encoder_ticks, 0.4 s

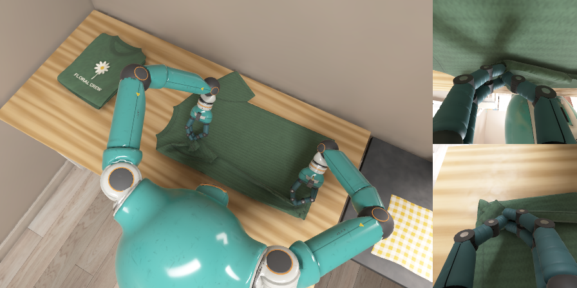R joints 81 59 -84 86 117 -103 -47, 344 -260 835, -74 -1 -67, 0 100 -1, 0, tips 0 -5 142, 12 5 145, -12 7 145. L joints 104 54 -113 86 -50 82 -53, 385 223 836, -61 0 -79, 1 -100 -1, 0, tips 0 4 141, 12 -7 145, -12 -6 144. Torso joints 453. Base. Camera -10 -95 1958, 34 18 -92, 48 -88 0
2970,2720,1097,3026,3383,879,1509,0,0,-5,142,12,5,145,-12,7,145,3227,2661,766,3023,1479,2985,1450,0,0,4,141,12,-7,145,-12,-6,144,453,0,0,2048

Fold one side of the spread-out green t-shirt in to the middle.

2971,2717,1097,3018,3382,876,1505,0,0,-6,142,12,5,144,-12,6,144,3226,2658,768,3013,1479,2989,1446,0,0,-3,139,12,0,142,-12,0,142,453,0,0,2048
